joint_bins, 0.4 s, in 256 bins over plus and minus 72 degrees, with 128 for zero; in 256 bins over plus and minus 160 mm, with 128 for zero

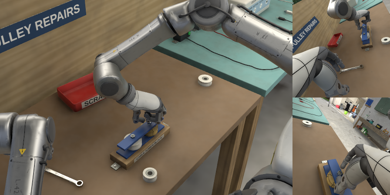R joints 110 20 -123 70 -49 97 9, 558 -56 81, 6 -14 -99, -72 -70 5, 12, tips 16 31 122, 18 71 124, 7 47 80, -11 43 71. L joints 43 77 -23 117 98 -72 -8, 586 324 181, 0 0 -100, -58 82 0, 47, tips 13 -19 134, 26 -82 135, 6 -82 135, -11 -44 71. Torso joints 669. Base. Camera 6 628 861, 50 -61 -61, -77 -64 1

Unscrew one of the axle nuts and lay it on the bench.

118 141 127 123 166 117 184 30 128 128 128 128 128 128 128 128 128 128 128 128 128 128 128 128 128 128 128 115 128 128 128 128 128 128 128 128 128 128 128 128 127 128 128 128
